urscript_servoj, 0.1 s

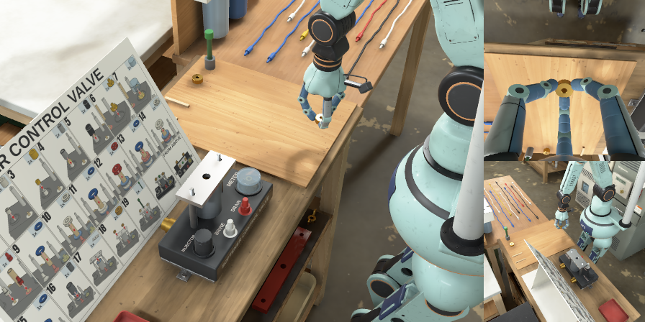R joints 9 17 141 2 17 -73, 294 -48 79, 0 -1 -100, 46 89 -1, 21, tips 0 -20 146, 17 10 146, -14 8 147. Torso joints 309. Base. Camera -49 1047 1067, 31 -63 -71, -89 -45 1
servoj([0.1506, 0.2922, 2.4675, 0.0263, 0.2919, -1.2660])
rq_move(217)
set_thumb([0.000, -0.020, 0.146])
set_index([0.017, 0.010, 0.146])
set_middle([-0.014, 0.008, 0.147])
set_torso([0.309])
set_base([0.000, 0.000, 0.0000])

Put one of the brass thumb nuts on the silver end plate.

servoj([0.0154, 0.2254, 2.4298, -0.0003, 0.3965, -1.2172])
rq_move(244)
set_thumb([0.000, -0.010, 0.142])
set_index([0.005, 0.002, 0.140])
set_middle([-0.001, 0.000, 0.139])
